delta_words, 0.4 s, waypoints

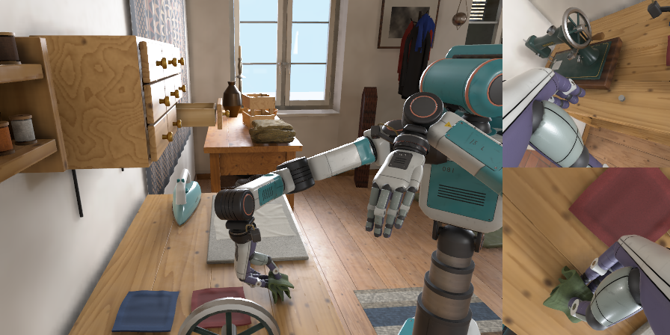R 49 520 707, 77 62 17, -61 78 -14, 15, tips 18 32 123, 21 62 123, 4 62 124, -12 63 119, -27 72 107. L 263 305 611, 0 100 0, 65 0 76, 93, tips 15 10 122, 21 -103 119, 4 -105 123, -13 -106 119, -28 -102 98. Camera 570, 0 31 95, 100 0 0

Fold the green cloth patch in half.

R left 24 down 19 near 5 tipnear 3 tipleft 15 close 2t500501500i500500500m500500500r500500500l500500500 L right 0 tipaway 0
